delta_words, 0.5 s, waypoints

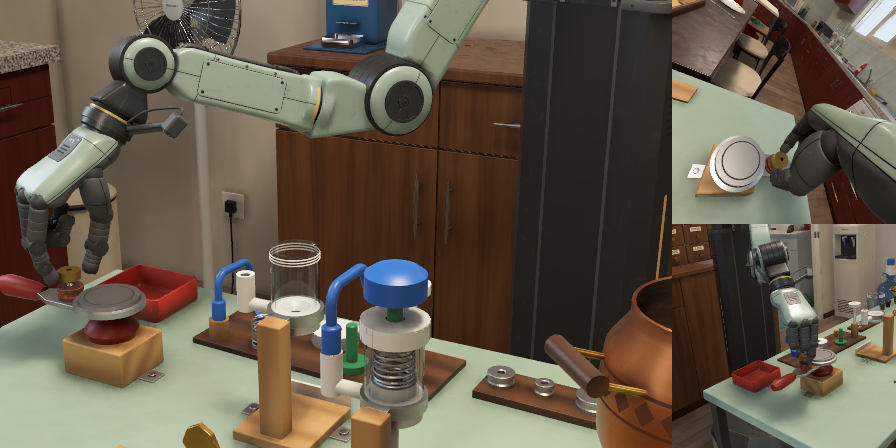R -325 440 1125, 0 100 0, -80 0 -61, 16, tips 19 31 149, 20 81 150, 8 52 89, -14 49 79. Camera 563, 0 33 95, 100 0 0

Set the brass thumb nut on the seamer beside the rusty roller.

R right 0 close 7t500505500i500496499m499500500r500500500
